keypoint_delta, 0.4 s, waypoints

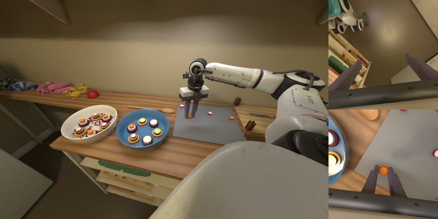R 140 396 457, 1 100 0, 97 -1 24, 27. L -487 103 -221, 0 100 0, -73 0 -68, 128. Base. Head -43 38. Camera 1338, 0 61 79, 100 0 0

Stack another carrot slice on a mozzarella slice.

R368503437504500498495500498 L500500500 B500500500 E500500
